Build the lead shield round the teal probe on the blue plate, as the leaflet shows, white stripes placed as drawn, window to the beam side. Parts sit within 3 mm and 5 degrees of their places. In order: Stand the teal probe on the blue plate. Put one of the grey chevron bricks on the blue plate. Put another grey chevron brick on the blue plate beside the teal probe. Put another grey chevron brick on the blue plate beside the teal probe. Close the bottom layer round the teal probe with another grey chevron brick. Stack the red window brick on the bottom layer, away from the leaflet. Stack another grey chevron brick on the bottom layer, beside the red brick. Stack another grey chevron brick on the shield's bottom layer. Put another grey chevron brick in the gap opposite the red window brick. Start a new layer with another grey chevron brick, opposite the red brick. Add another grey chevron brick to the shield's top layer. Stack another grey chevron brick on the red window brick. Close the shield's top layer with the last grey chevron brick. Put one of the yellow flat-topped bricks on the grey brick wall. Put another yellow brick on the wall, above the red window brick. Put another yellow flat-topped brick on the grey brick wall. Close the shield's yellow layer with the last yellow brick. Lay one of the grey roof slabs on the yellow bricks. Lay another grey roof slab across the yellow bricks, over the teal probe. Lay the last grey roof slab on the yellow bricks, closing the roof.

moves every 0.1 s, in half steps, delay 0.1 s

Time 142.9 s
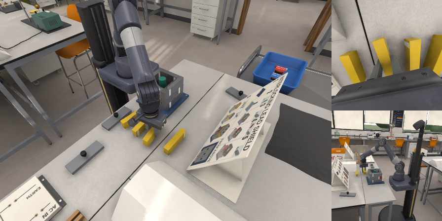C546 R485650365500600500413500549025e462538429

R503382512500492500500
R508386523500486500500
R511402536500480500500
R513426552500472500500
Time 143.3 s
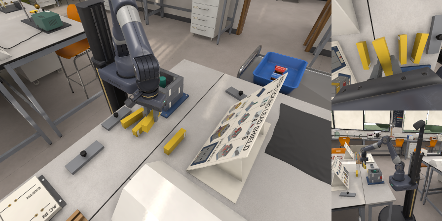C546 R486627368500600500409500541025e459530441

R518452569500462500500
R523474582500454500500
R529480592500448500500
R528482599500446500500
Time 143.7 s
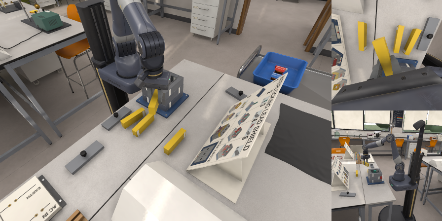C546 R491619384500600500401500511025e458523455

R528482596501446498500
R526480595501446498500
R526482595500446500500
R526484595500446500500
